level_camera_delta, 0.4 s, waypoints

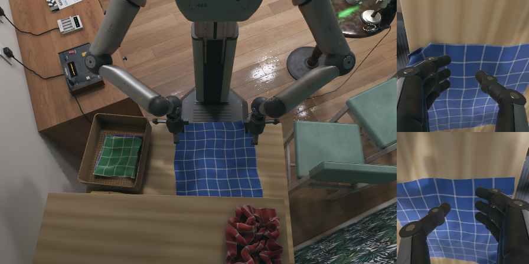R -125 1167 457, 1 99 -15, -2 15 99, 38, tips 0 -29 145, 23 27 146, 0 27 146, -23 27 146. L 215 1167 450, 0 99 -14, 0 -14 -99, 38, tips 0 29 145, 23 -27 147, 0 -27 147, -23 -27 147. Base. Camera 2008, -2 93 38, 100 3 0

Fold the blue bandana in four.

R502515412516500501501t500500500i500500500m500500499r500500500 L499516430516500500501t500501500i500500501m500499500r500500500 B500500500
